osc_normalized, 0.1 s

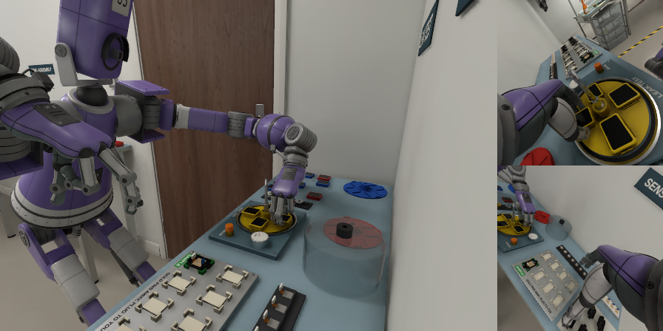R 447 -230 1033, -1 0 -100, 94 35 0, 96, tips 15 -12 123, 24 105 124, 6 106 125, -10 40 67. L 571 176 835, 1 1 -100, -3 100 0, 36, tips 15 -21 124, 24 -71 125, 7 -72 125, -10 -42 56. Base. Camera 802 -421 1193, -46 83 -31, 88 48 -2

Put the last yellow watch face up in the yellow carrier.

[0.000, 0.000, 0.000, 0.000, 0.000, 0.000, -1.00, 0.000, 0.000, 0.000, 0.000, 0.000, 0.000, 0.000, 0.000, 0.000, 0.000, 0.000, 0.000, 0.000, 0.000, 0.025, 0.000, 0.000, 0.000, 0.18, -0.002, 0.011, 0.001, 0.000, -0.009, 0.001, 0.000, -0.009, 0.001, 0.000, 0.000, 0.000, 0.000, 0.000, 0.000]
